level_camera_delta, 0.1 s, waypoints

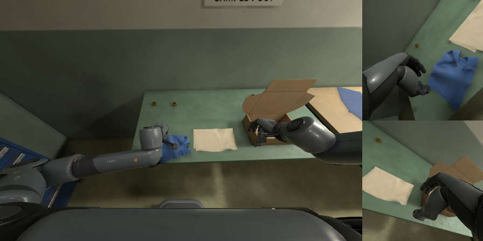R 321 462 271, -2 100 -1, 16 1 99, 60, tips 17 9 123, 27 85 125, 6 86 124, -16 85 121. L -97 557 314, -14 99 2, -17 -1 -99, 36, tips 17 -20 124, 26 -73 125, 6 -73 125, -15 -73 121. Base. Head 0 52. Camera 683, 0 79 61, 100 0 0

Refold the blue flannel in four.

R500501500499500499499t500500500i500500500m500500500r500500500 L452502495498505490500t500500500i500500500m500500500r500500500 B501500500 E502501
